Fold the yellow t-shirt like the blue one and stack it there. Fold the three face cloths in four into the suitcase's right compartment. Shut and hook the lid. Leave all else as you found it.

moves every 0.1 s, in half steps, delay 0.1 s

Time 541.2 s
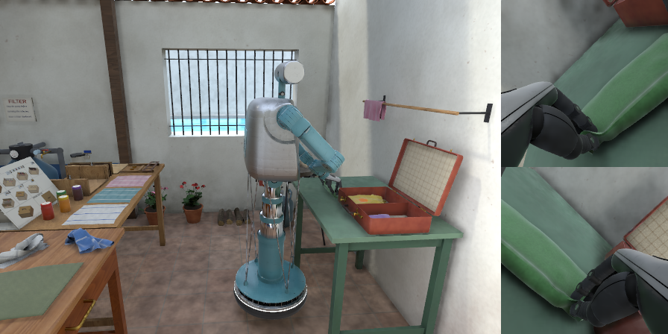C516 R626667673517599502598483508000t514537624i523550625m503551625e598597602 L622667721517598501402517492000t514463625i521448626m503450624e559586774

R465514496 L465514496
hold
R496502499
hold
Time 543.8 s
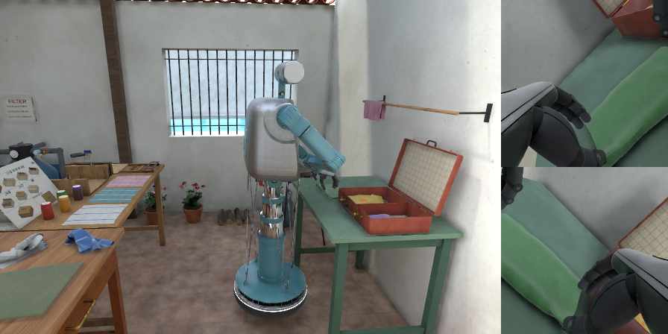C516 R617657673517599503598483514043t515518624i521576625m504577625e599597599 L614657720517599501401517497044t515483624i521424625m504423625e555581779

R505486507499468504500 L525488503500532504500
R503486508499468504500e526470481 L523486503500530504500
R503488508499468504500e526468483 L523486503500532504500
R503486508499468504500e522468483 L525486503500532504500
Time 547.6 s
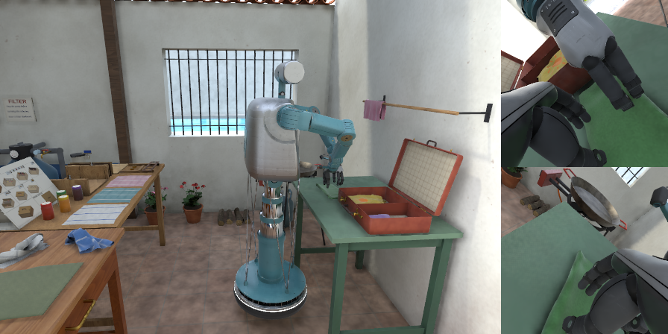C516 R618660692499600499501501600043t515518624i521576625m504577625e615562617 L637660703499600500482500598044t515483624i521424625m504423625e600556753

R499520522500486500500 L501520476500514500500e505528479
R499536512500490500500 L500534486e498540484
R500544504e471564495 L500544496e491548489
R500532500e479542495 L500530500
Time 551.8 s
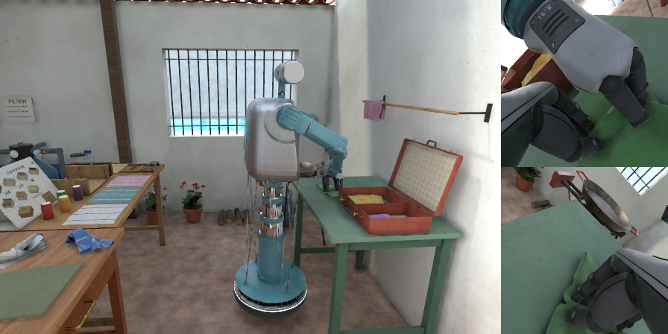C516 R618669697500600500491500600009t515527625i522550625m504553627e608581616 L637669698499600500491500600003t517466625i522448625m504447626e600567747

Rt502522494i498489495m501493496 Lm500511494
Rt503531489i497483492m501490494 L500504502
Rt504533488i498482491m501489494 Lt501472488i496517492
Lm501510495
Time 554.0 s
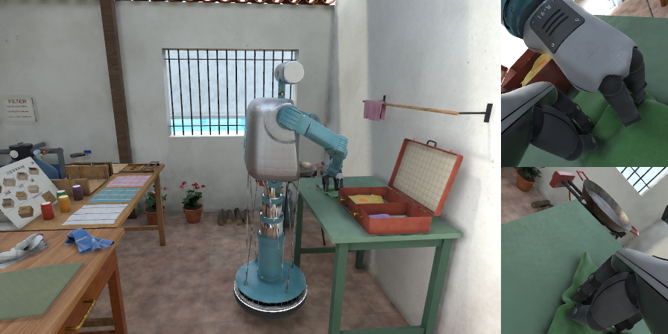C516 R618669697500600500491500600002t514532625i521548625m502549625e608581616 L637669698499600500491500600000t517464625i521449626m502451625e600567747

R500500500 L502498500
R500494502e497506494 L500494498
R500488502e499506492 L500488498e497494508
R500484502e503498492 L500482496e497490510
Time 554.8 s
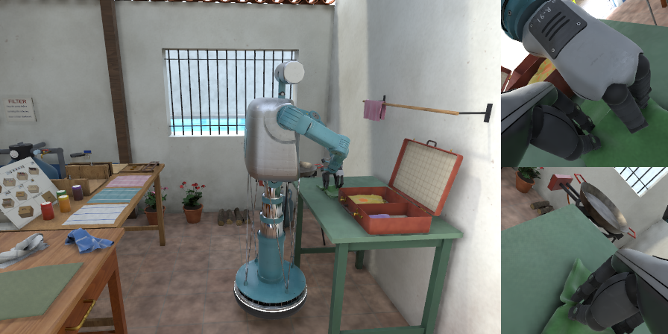C516 R618663698500600500491500600001t515532625i521549625m504548625e609580614 L637663697499600500491500600000t517464625i521449625m502451625e600563750

R500462502e506496483 L500462500
R500462500e508494483 L500460500e498472514
R500460500e510488485 L500460500
R500458500e513480488 L500458498
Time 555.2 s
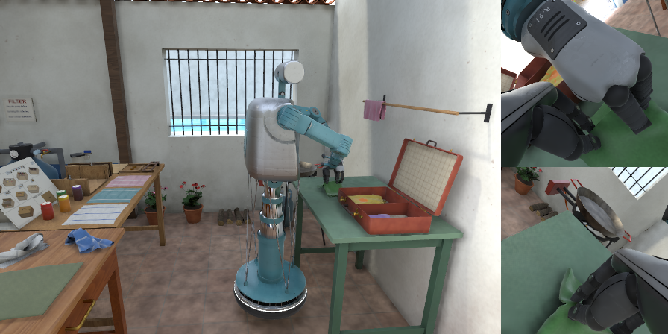C516 R618655698500600500491500600001t515532625i521549625m504548625e610578610 L637655697500600500491500600000t517464625i521449625m502451625e600556752

R500458500500500502500 L500458500
R500458500 L500458500e494472515
R500458500 L500458500e492472515
R500458500 L500458500e492476515
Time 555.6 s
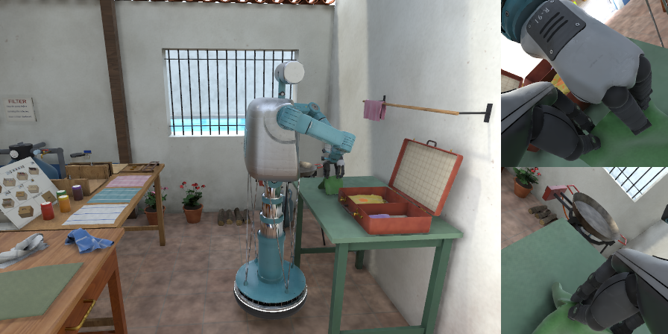C516 R618646698500600500491500600001t515532625i521549625m504548625e613574608 L637646697500600500491500600000t517464625i521449625m502451625e600550755

R500458500 L500458500e494478513
R500458500 L500458500e493474511
R500458500 L502458500e491472511
R500464500 L500464498e491480511
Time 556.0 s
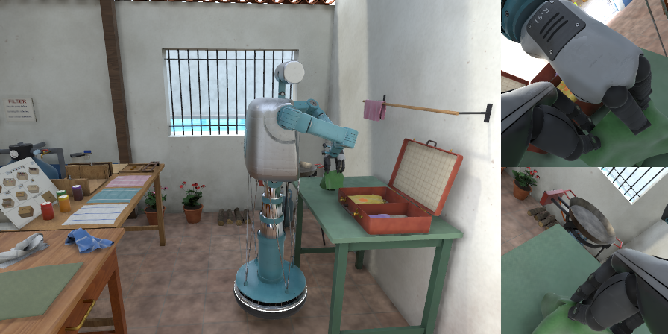C516 R618637698500600500491500600001t515532625i521549625m504548625e615569606 L637637697499600500491500600000t517464625i521449625m502451625e598544758

R500472500 L500472498e493486509
R500484500 L500484500
hold
hold
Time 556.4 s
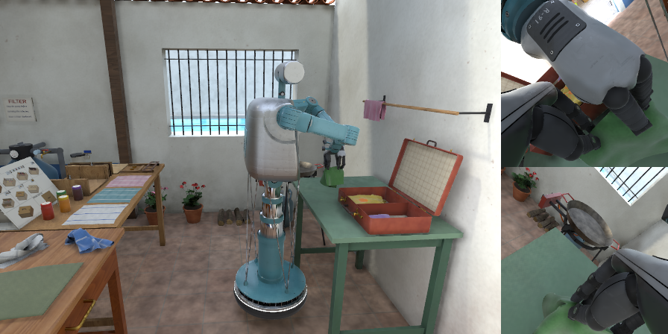C516 R618632698500600500491500600001t515532625i521549625m504548625e616565605 L637632697500600500491500600000t517464625i521449625m502451625e597540759

L500500500
hold
hold
hold
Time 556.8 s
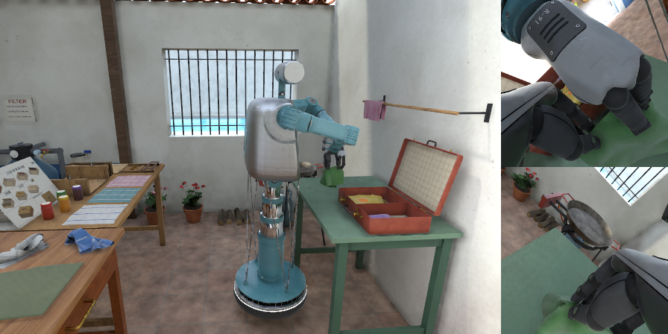C516 R618632698500600500491500600001t515532625i521549625m504548625e616565605 L637632697499600500491500600000t517464625i521449625m502451625e597540759

hold
hold
hold
hold
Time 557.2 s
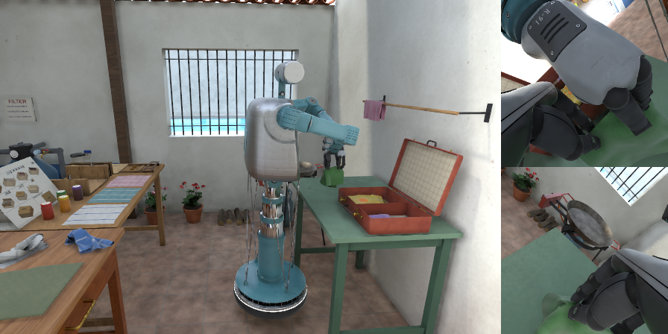C516 R618632698500600500491500600001t515532625i521549625m504548625e616565605 L637632697499600500491500600000t517464625i521449625m502451625e597540759

hold
R509474489 L508474487500502498500
R517448476 L517448476
R522436467 L522436467
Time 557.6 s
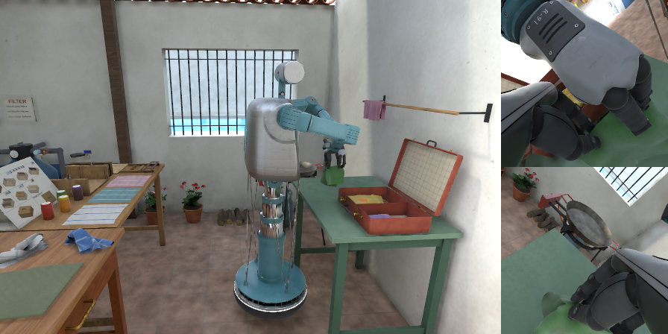C516 R619628697500600500491500600001t515532625i521549625m504548625e617564604 L638629695500600500492500600000t517464625i521449625m502451625e597539759

R522440465500500500500 L522442465
R527462456 L527460456
R532482446e504482449 L532482446
R535494439 L535494439
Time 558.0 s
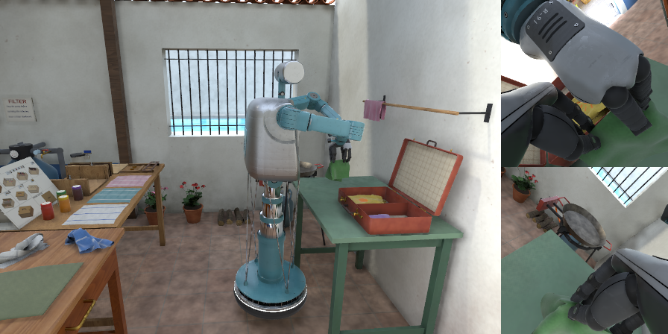C516 R624618688500600500491500600001t515532625i521549625m504548625e619558596 L643618687500600500492500600000t517464625i521449625m502451625e599532754

R535496437500500500500 L535496437
R535496439 L533496438
R535496439 L533496440
R535496439 L535494437
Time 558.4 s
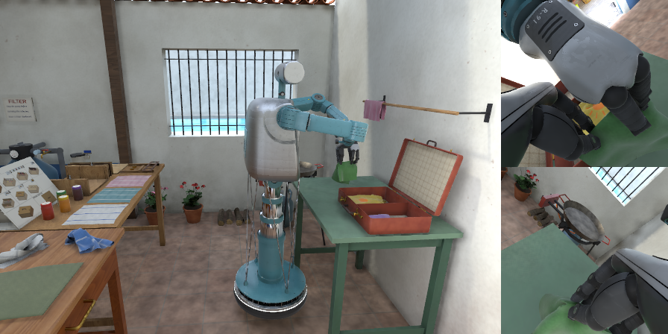C516 R632617675500600500491500600001t515532625i521549625m504548625e618557584 L650617673500600500492500600000t517464625i521449625m502451625e605534742

R531496442 L533496442
R520496463 L520498463e510516467
Le501508494
L500500502
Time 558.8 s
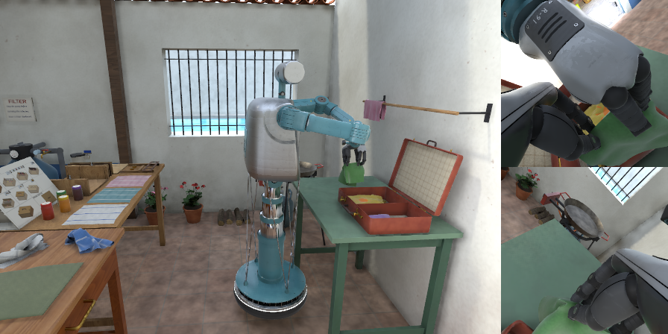C516 R637616665500600500491500600001t515532625i521549625m504548625e616557576 L655617663500600500492500600000t517464625i521449625m502451625e609538731

hold
hold
B500498500
R500500500 B500492500
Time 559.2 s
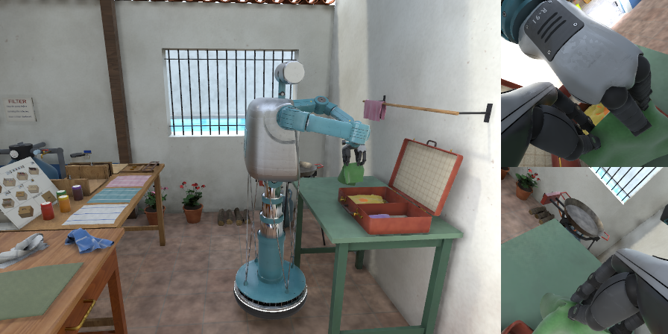C516 R637617665500600500491500600001t515532625i521549625m504548625e616558576 L655617663500600500492500600000t517464625i521449625m502451625e609538731

B500483500
B500473500
B499464500
B499457500
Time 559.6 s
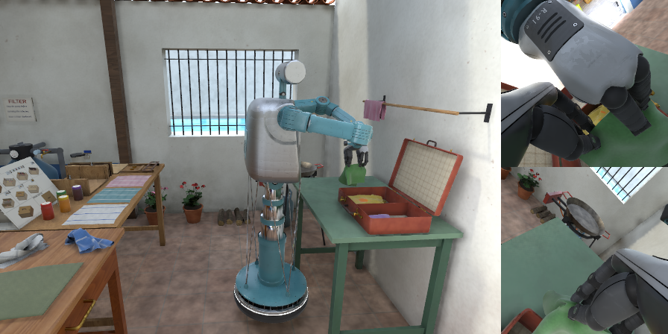C516 R637617657500600500491500600001t515532625i521549625m504548625e616557569 L656617655500600500492500600000t517464625i521449625m502451625e609538724

B499450501
B500444501
B500439500
B499435500
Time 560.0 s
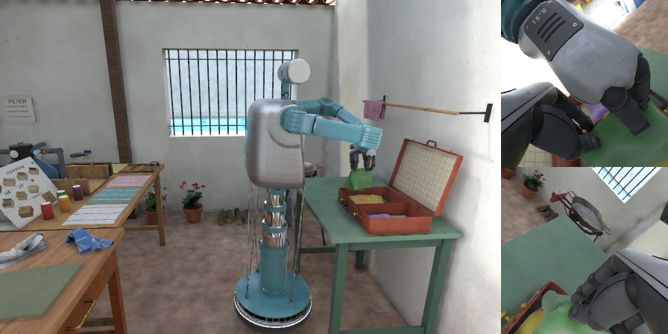C516 R639617634500600500491500600001t515532625i521549625m504548625e618557548 L657617632500600500492500600000t517464625i521449625m502451625e610538703

B499433500
B499433500
B499433501
B499434501
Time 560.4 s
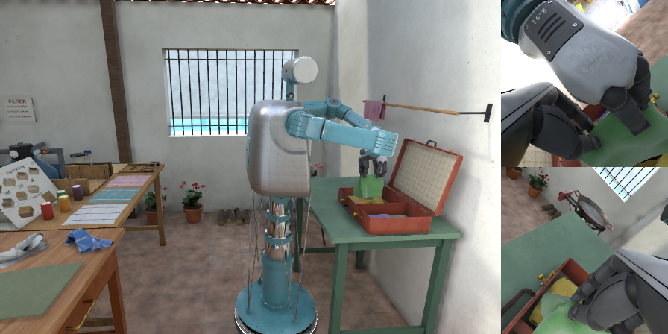C516 R641617604500600500491500600001t515532625i521549625m504548625e620557518 L659617602500600500492500600000t517464625i521449625m502451625e612538673

B499437500
B500442500
B500447500
B499453500
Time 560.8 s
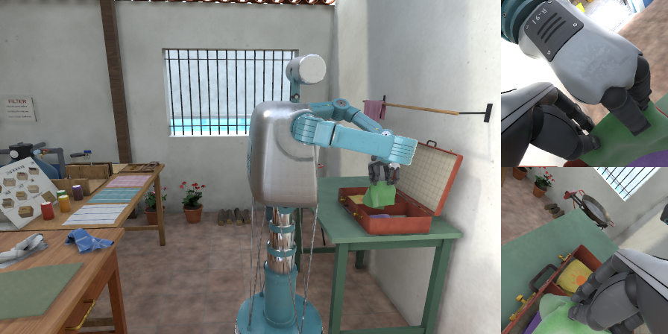C516 R643617577500600500491500600001t515532625i521549625m504548625e622558490 L661617575500600500492500600000t517464625i521449625m502451625e614538646

B499461500
B500469501
B500478501
B500487500
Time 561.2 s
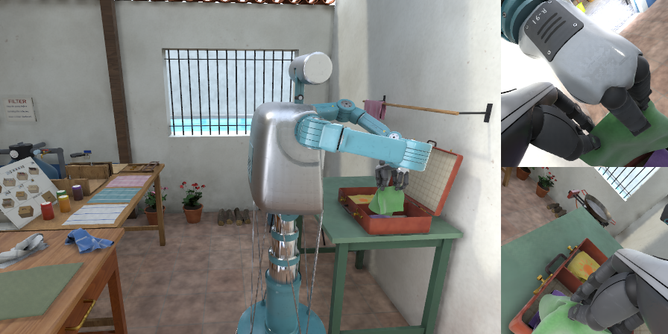C516 R644617561500600500491500600001t515532625i521549625m504548625e623558473 L662617559500600500492500600000t517464625i521449625m502451625e616538628

hold
hold
hold
hold
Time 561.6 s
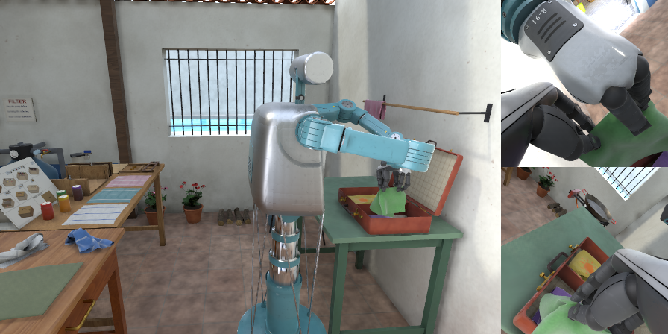C516 R644617559500600500491500600001t515532625i521549625m504548625e624558469 L662617558500600500492500600000t517464625i521449625m502451625e616538625

hold
hold
hold
hold
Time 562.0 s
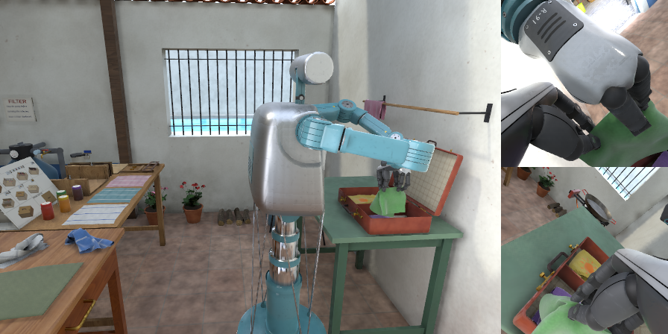C516 R644617559500600500491500600001t515532625i521549625m504548625e624558469 L662617557500600500492500600000t517464625i521449625m502451625e616538625

hold
hold
hold
hold
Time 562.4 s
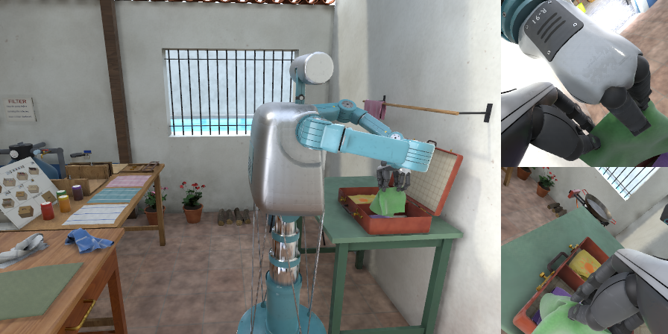C516 R644617559500600500491500600001t515532625i521549625m504548625e624557469 L662617557500600500492500600000t517464625i521449625m502451625e616538625

hold
hold
hold
hold
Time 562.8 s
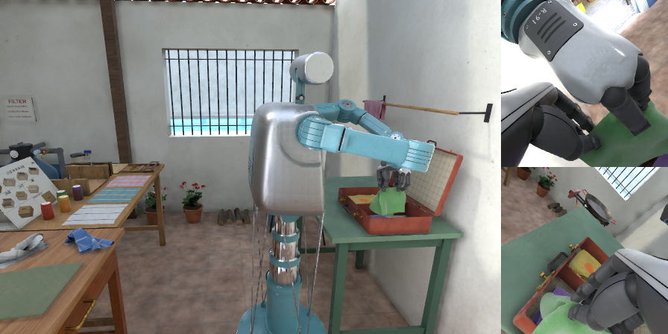C516 R644617559500600500491500600001t515532625i521549625m504548625e624558469 L662617557500600500492500600000t517464625i521449625m502451625e616538625

hold
hold
hold
hold
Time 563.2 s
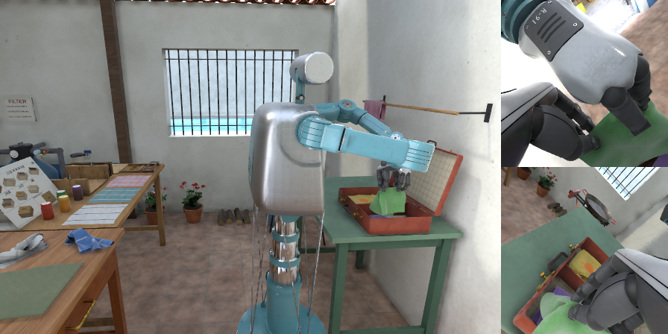C516 R644617559500600500491500600001t515532625i521549625m504548625e624558469 L662617557500600500492500600000t517464625i521449625m502451625e616538625

hold
hold
hold
hold
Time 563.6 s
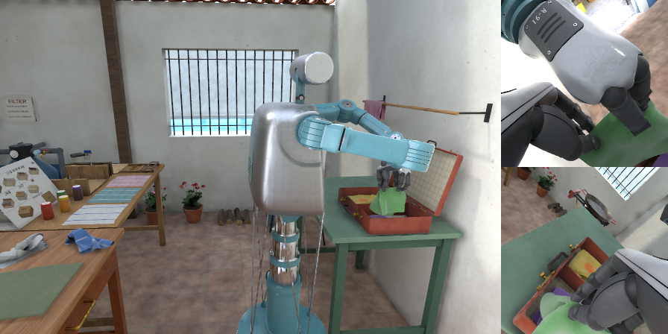C516 R644617559500600500491500600001t515532625i521549625m504548625e624558469 L662617557500600500492500600000t517464625i521449625m502451625e616538625

hold
hold
hold
hold
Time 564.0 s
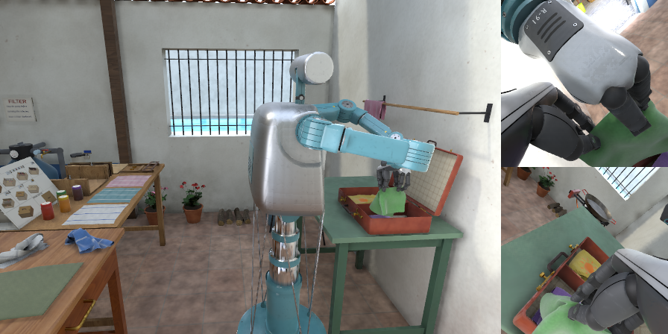C516 R644617559500600500491500600001t515532625i521549625m504548625e624558469 L662617557500600500492500600000t517464625i521449625m502451625e616538625

hold
R508506483 L508506481
R516514464 L516512464e508528467
R520518453 L519516455e509536459
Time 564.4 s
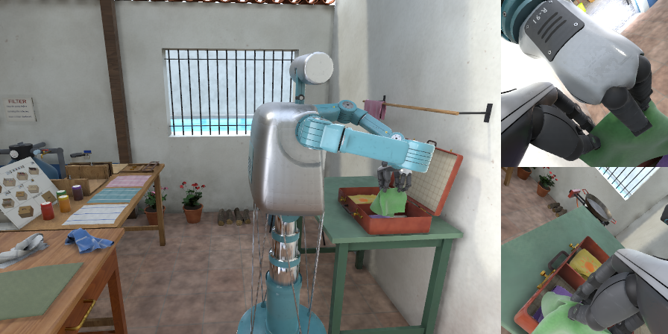C516 R645617557500600500491500600001t515532625i521549625m504548625e623558469 L663618555500600500492500600000t517464625i521449625m502451625e616539623

R519518455 L519516457
R514522466 L514522466
R509530475 L509532475
R507536479 L507536477
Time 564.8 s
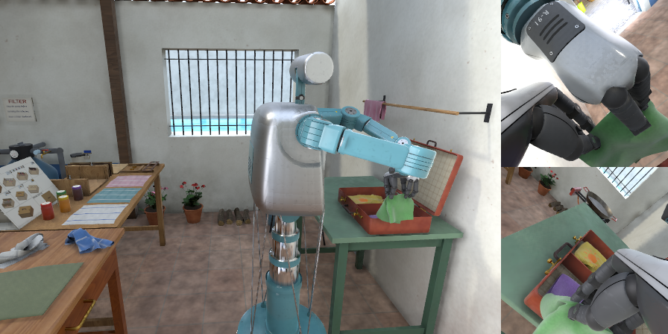C516 R648622548500600500491500600001t515532625i521549625m504548625e621560463 L667622547500600500492500600000t517464625i521449625m502451625e617546614

R507536479 L507536479
R504540487500502500500 L504540487
R500544496 L501544496e495546489
R498548500 L500546500e493550491
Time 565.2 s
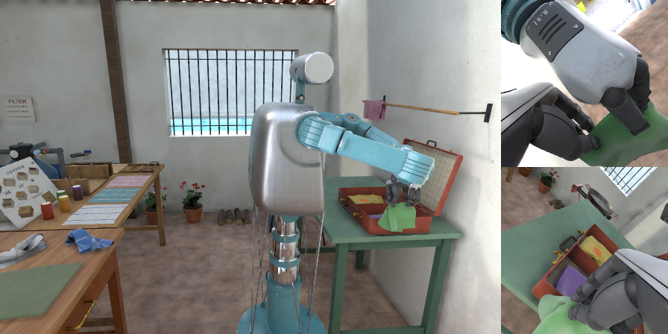C516 R649630545500600500492500600001t515532625i521549625m504548625e619565461 L668630543500600500492500600000t517464625i521449625m502451625e617553608

R500546502 L499546504e493546491
R499536512 L499538510e492536501
R497528523 L499530522e494528515
R497524529 L498524531
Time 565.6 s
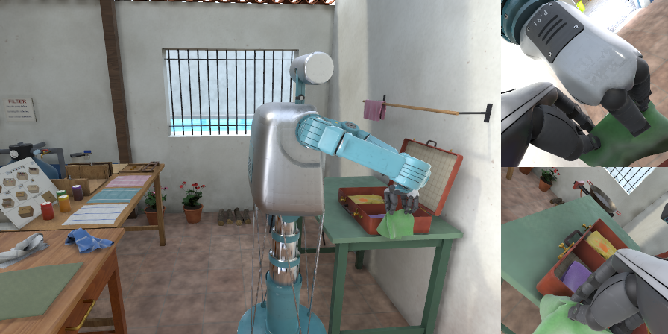C516 R649639546500600500492500600001t515532625i521549625m504548625e618569464 L667639545500600500492500600000t517464625i521449625m502451625e615563606

R498522531 L496522531
R494516537 L496516537
R495510545e509502539 L495512543
R494508549 L494508549
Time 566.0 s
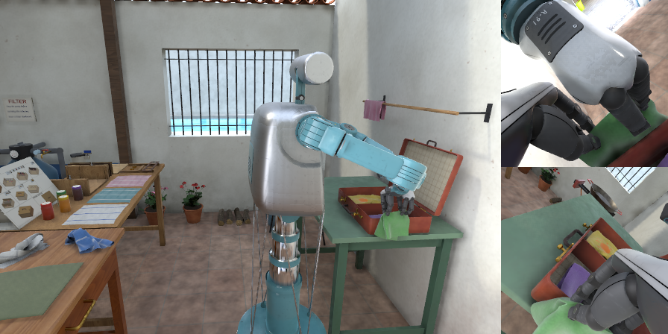C516 R648643554500600500492500600001t515532625i521549625m504548625e619572470 L667643552500600500492500600000t517464625i521449625m502451625e615566612

R496508549 L494508549
R495510545 L495508545
R495510541 L497510541
R495512539 L497512539
